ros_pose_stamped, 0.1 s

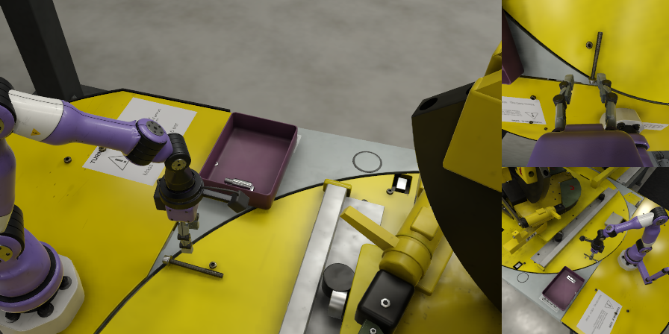R 271 -37 80, 0 0 -100, -55 -83 0, 38. Camera 149 -560 850, 28 60 -75, 90 -44 -2
pose: {position: {x: 0.2705, y: -0.0372, z: 0.0802}, orientation: {x: -0.957, y: 0.289, z: -0.001, w: 0.002}}
gripper: {position: 0.0382}

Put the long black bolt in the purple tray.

pose: {position: {x: 0.2580, y: -0.0465, z: 0.0699}, orientation: {x: -0.939, y: 0.345, z: 0.001, w: 0.000}}
